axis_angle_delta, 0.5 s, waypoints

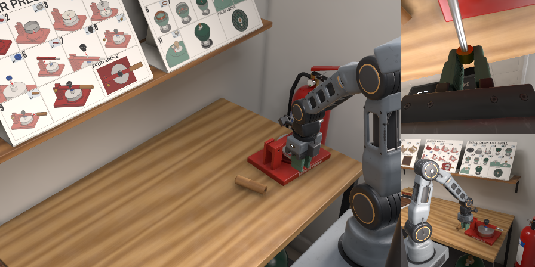R 358 -123 91, 0 1 -100, -14 -99 -1, 19. Base. Camera -263 987 1068, 55 -60 -57, -74 -68 0

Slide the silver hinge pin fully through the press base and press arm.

position: 2.0 -0.1 0.1; gripper: 0.1
